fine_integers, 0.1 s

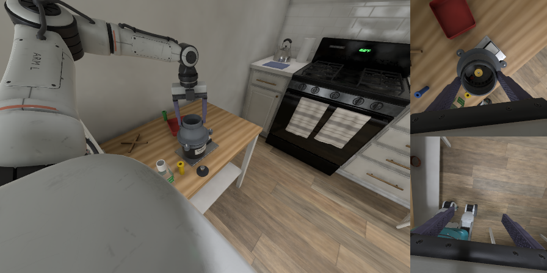R 312 -203 355, 0 0 -100, 0 -100 0, 128. L 444 456 206, 1 1 -100, 80 -59 0, 97. Base. Head 45 42. Camera 129 59 563, 53 52 -67, 71 -71 0
31233,-20257,35490,-31410,0,-1,12800,44432,45581,20616,-28026,-14157,-182,9747,0,0,0,7828,7322

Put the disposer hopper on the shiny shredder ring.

31248,-20250,35495,-31409,0,0,12800,44432,45583,20816,-28035,-14164,-167,9742,-28,-1,-1,7822,7323
